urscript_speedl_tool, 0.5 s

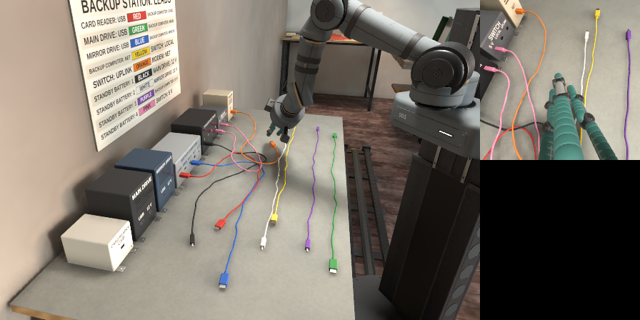R 129 483 1198, -15 67 73, 78 -37 50, 28. Base. Camera 552, 1 45 89, 100 -1 0

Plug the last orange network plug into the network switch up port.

speedl(in_tool([-0.012, -0.001, -0.002, -0.02, -0.01, 0.03]), a=5)
rq_move(199)
set_base([0.000, 0.000, 0.000])
